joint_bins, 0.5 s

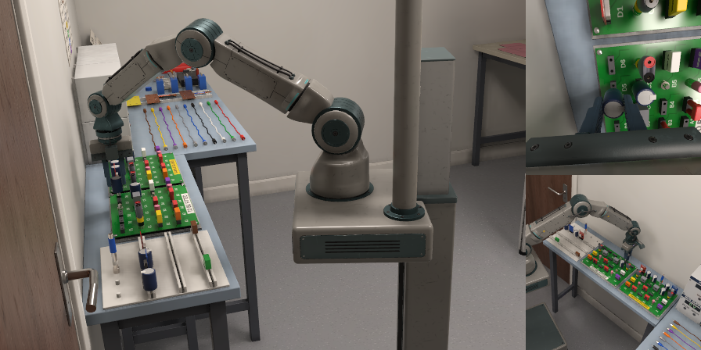R joints 9 53 -11 72 10 56 50, 674 -164 86, 0 0 -100, -95 -32 0, 28. Torso joints 575. Base. Camera 104 1454 725, 9 -93 -36, -100 -7 -6

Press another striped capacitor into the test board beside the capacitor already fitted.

128 131 128 128 129 124 129 1 128 128 128 128
